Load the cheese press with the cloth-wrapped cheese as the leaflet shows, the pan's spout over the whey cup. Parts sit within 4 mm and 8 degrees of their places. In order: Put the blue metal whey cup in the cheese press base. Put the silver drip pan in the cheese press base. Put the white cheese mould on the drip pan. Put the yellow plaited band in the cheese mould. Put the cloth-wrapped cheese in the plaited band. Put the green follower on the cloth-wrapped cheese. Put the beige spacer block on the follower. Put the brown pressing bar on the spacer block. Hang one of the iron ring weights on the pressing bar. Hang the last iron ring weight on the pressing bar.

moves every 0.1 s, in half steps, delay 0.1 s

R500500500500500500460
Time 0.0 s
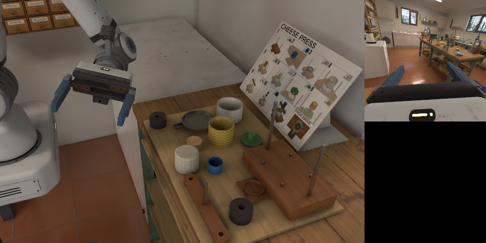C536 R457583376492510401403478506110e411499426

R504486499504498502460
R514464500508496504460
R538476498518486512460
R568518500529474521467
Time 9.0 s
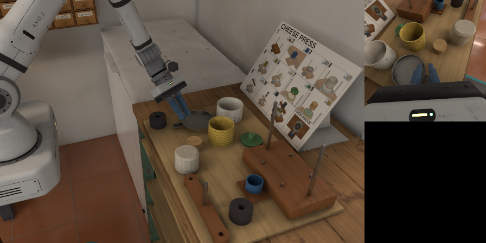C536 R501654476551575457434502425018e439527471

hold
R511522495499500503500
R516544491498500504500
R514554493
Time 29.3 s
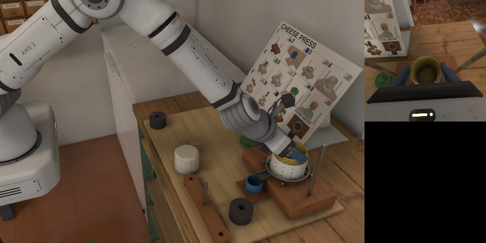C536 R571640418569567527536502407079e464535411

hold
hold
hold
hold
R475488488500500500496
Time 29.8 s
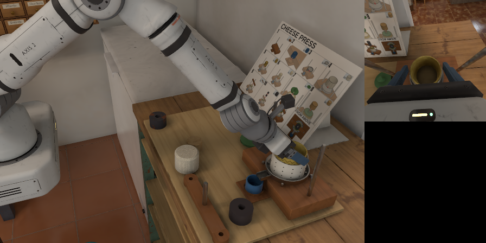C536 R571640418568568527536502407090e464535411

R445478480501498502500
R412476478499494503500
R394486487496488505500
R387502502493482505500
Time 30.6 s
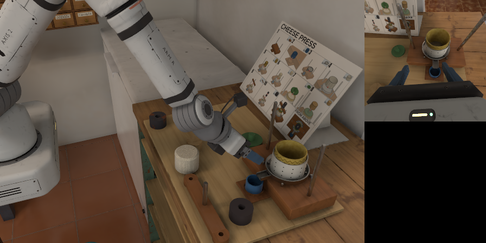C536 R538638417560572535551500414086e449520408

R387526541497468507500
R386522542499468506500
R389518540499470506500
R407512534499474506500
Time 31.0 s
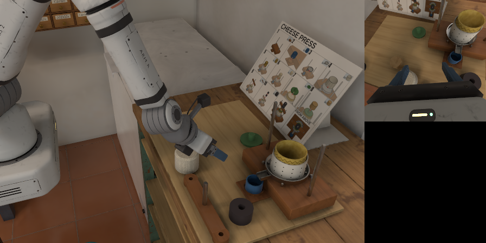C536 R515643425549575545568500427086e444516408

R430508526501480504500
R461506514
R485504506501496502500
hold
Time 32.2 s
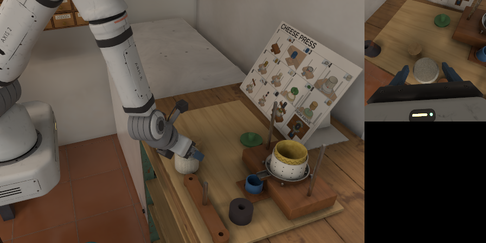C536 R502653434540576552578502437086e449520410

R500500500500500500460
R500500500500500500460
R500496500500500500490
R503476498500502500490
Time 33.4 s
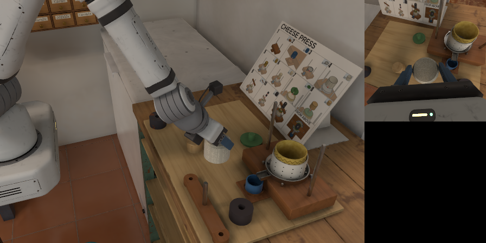C536 R525634424547576544566502425069e442514410

R602446457501520497500
R604450465501520497500
R611456478499520498500
R611470499500520500500
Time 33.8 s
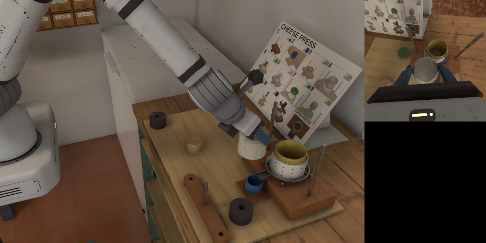C536 R546624415553576537556502417069e446518409

R606484517502518499500
R581504522501512497500
R551516518501508497500
R522514511
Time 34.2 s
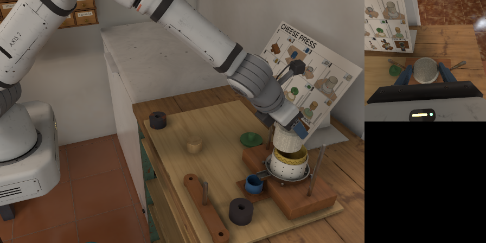C536 R567621417556577530545502411069e456526411

R506504505500502500500
hold
hold
R497506499
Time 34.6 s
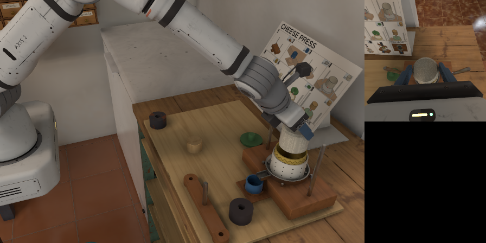C536 R570623418557577529544502410069e458528412

R497510499
R497514499
R499514498
R499518498
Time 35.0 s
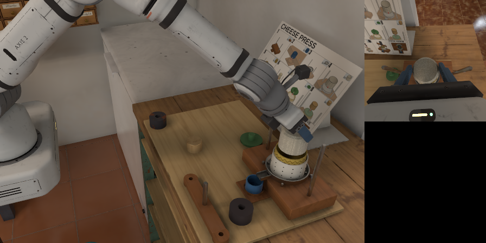C536 R570625418557577529544502410069e459528412

R499522498
R499536498
R499548498
R498544501
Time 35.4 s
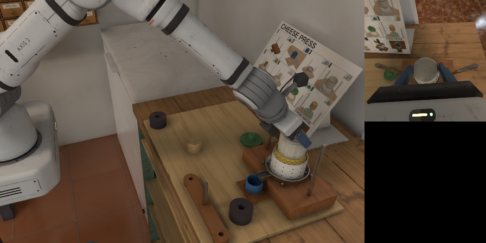C536 R570630418557576529544502410069e461531411

R498526501
R497510499
R499506498500500500511
hold
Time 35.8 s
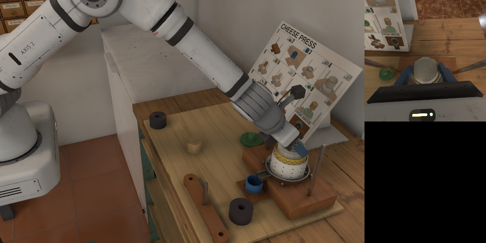C536 R570637418557576529544502410069e463534411

hold
hold
hold
hold
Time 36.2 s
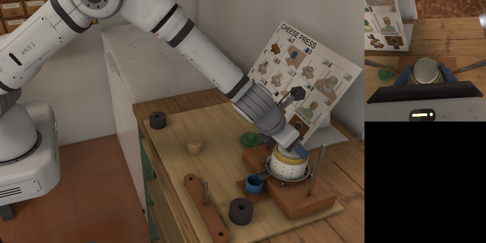C536 R570637418557576529544502410076e464534411

hold
hold
R494470499500500500460
R491440497500498500460
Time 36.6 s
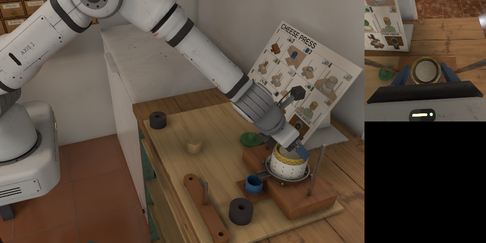C536 R570637418557576529544502410080e463534411

R483408500502498499460
R477398509503498498500
R474400532502498496500
R473412560503496493500
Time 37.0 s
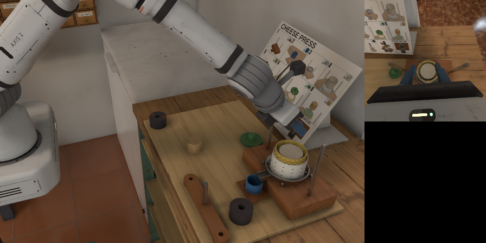C536 R566618419558575531545502411047e456525412

R474434586504494492500
R476456599506494491500
R474480607506492491500
R472500608506492491500
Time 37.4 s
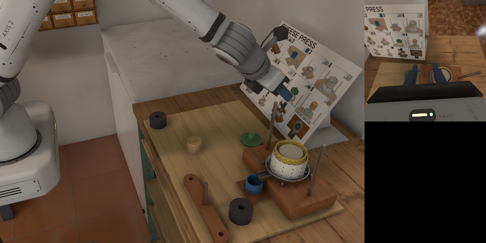C536 R561606436561571535548502412038e446516418

R472530601507492495500
R474556590506494498500
R479580572506494498500
R482596556504494499500
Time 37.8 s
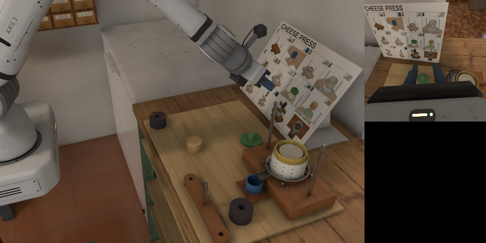C536 R555613456562567541552504415038e445516426

R486606536
R489612522
R490612507499502498500
R492610496496504498500
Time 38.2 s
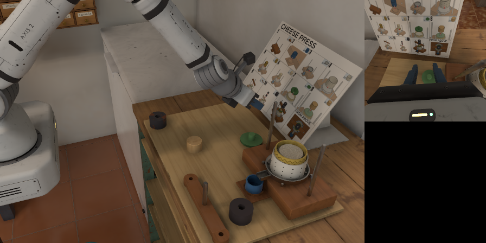C536 R553635463561566544554505416038e454524430

R493590490496504498500
R495566489496504498500
R497534492
hold
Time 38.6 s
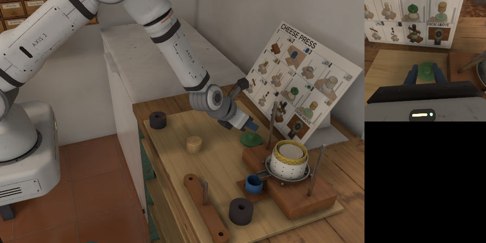C536 R552652461564566540552502414038e463534432

hold
R500498500498500501500
hold
hold
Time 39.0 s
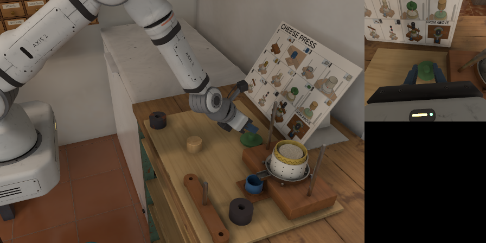C536 R552652461564566539551501414038e464535432

R511520505
R523540509502502499500
R524552510
R515542507499500498462
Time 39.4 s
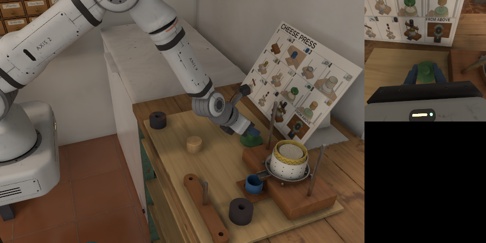C536 R554656462564566539551502414038e466538433

R502524503
hold
R500502500
hold
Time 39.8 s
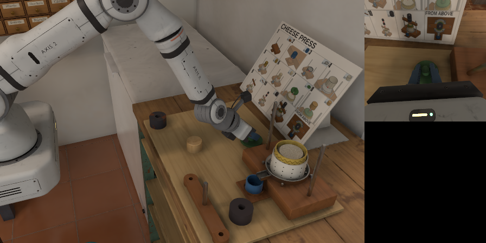C536 R556662463564566539551501414022e470543434

hold
R500498500
R499478498
R497454495
R491430480500502500500
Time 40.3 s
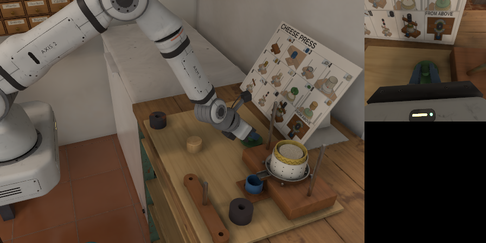C536 R556661463564566539551501414021e469542434

R482422459500504500500
R472430434500506500500
R464448416500506500500
R460462406501506502500
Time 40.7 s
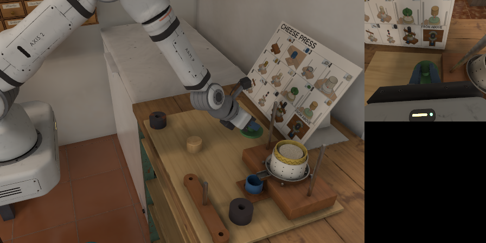C536 R552647455565566537549501413021e461531429

R459466402501506502500
R457466401500506500500
R458466403
R458468403500504500500
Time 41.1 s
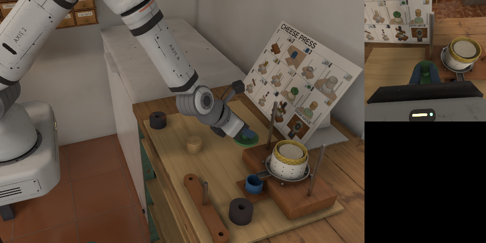C536 R545640438566566535546502411021e453523418

R462468402500506500500
R475464403500506500500
R497462410500506500500
R541470443500506500500
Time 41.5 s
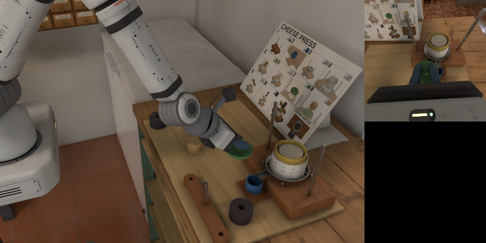C536 R537632416568566533542502409021e445517408

R581482484500506500500
R606492520498506501500
R606496534500506500500
R601498538499506498500
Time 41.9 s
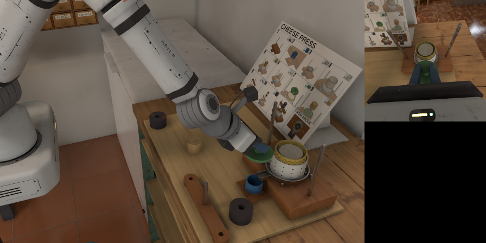C536 R550628410568566530539502408021e449520407

R591502534
R571510529499504498500
R545516520
R521512510502502499500
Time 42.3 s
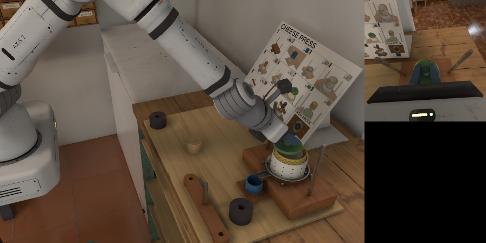C536 R568629417569567528536501407021e458528411

hold
hold
hold
hold
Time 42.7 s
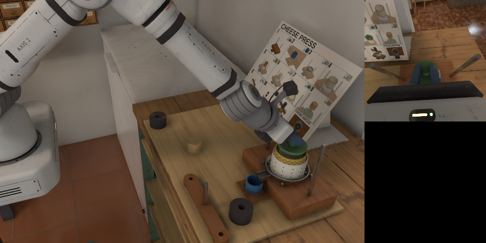C536 R571631418570566528535502406021e460530412

R500506500
R500512500
R500516500
R500514500
R498510501
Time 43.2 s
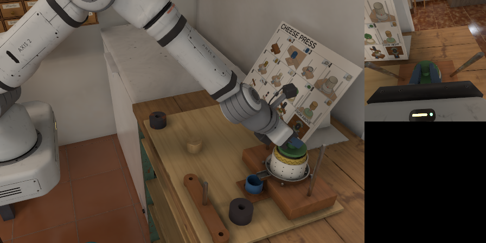C536 R571633418570566528535502406021e461532412

R498506501
R498504501
R500504500500500500511
hold
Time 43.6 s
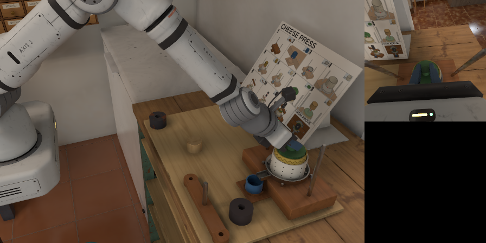C536 R571635418570566528535502406021e462532412

hold
hold
hold
hold
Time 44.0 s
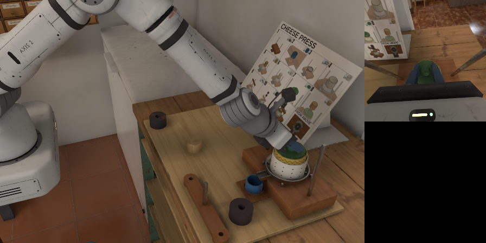C536 R571635418570566528535502406032e462533412

R478480493498500501532
R453466491499502503500
R424478509500510514500
R406512533498516526500
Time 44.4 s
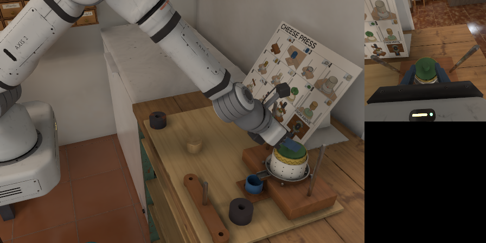C536 R565631417569567527534502406054e459528411

R406538550494522531500
R405550553493526529500
R405554553491530526500
R407552549487530523500
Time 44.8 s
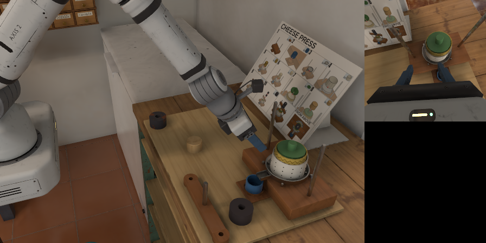C536 R546638426558581513518504402064e451521419

R428538540487526513500
R449522525491518504500
R464514518492514498500
R465512516493512497500
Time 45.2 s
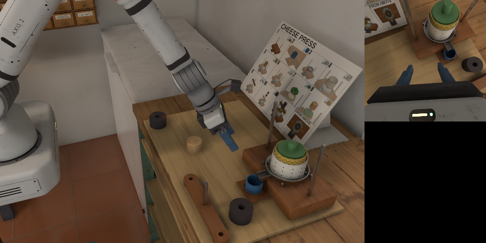C536 R533644433551586498502496400064e448518428

R464512518494512499500
R454508522492516496500
R438502533488522486500
R428496547489524476500
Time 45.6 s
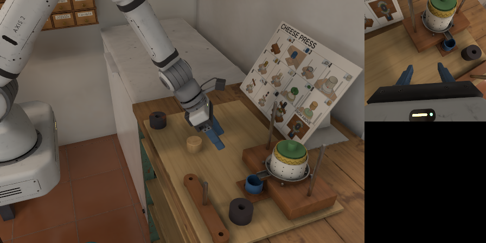C536 R524647437553584487491491401064e446517433

R431490552493520468500
R443494551500514464500
R452504554507508461500
R462520550511502466500
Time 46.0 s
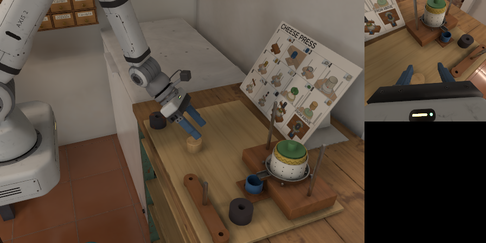C536 R511645447568570477476491403064e441516446

R474538537510500479500
R488538518507498488500
R497522507
R498506501
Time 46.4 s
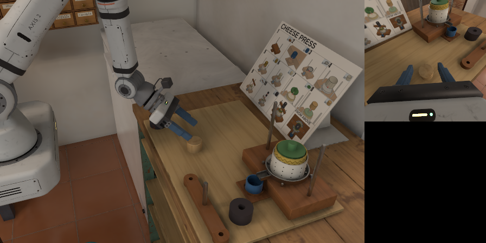C536 R506652453577561481476500403064e445524456

hold
hold
R508514497499502503500
R513530494
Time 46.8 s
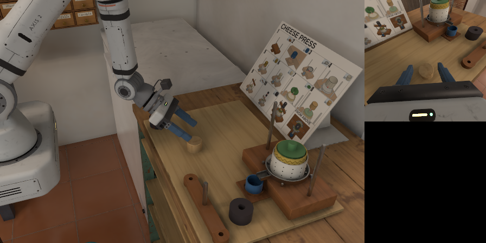C536 R506652453577560481476500403064e446525457

R514546493
R513550494
R509542496
R506530498
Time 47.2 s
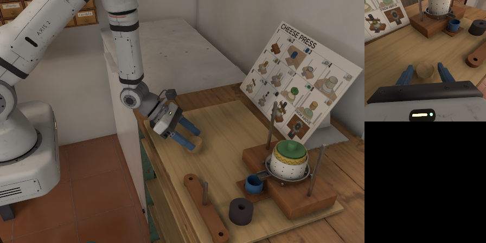C536 R509661452576561480475500403064e452531458

hold
R500504500
hold
R499500498500500500460
R500500500500500500460
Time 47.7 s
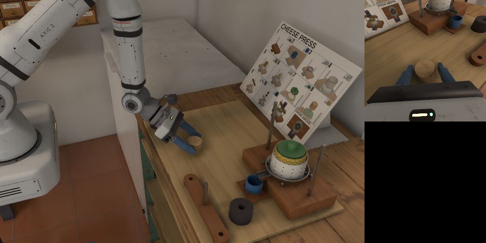C536 R509664452576561480475500403064e455535459

R500500500500500500460
R500500500500500500460
R500500500500500500460
R500500500500500500490
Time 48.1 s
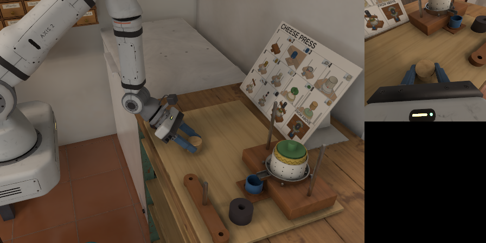C536 R509664452577561480475500403047e455535459

R500500500500500500490
R500500500500500500490
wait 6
R502478499
R508454494
R527436479
